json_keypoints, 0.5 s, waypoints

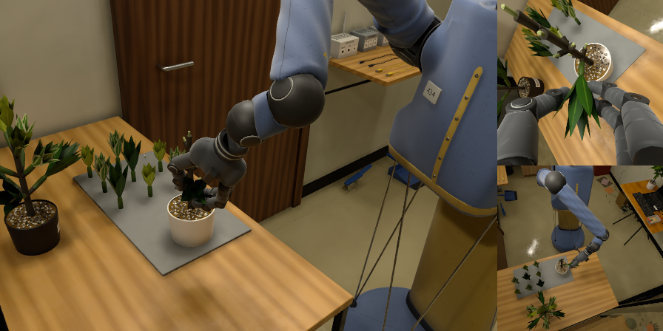R 812 33 199, 24 -53 -82, -74 45 -50, 25, tips 0 -27 176, 15 22 177, -15 20 177. Base. Camera 1019 827 772, -33 -78 -53, -93 36 4
{"arm": {"points": [783.6, 96.2, 296.6, 828.7, 23.1, 209.8, 795.4, 43.2, 187.2], "thumb": [0.0, -26.8, 176.1], "index": [15.2, 21.6, 176.9], "middle": [-15.2, 19.7, 177.0]}, "base": [0.0, 0.0, 0.000]}

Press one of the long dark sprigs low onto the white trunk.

{"arm": {"points": [783.1, 95.8, 298.4, 830.1, 21.6, 212.8, 792.7, 44.2, 187.6], "thumb": [0.0, -30.2, 176.4], "index": [15.2, 24.9, 177.2], "middle": [-15.2, 23.1, 177.2]}}
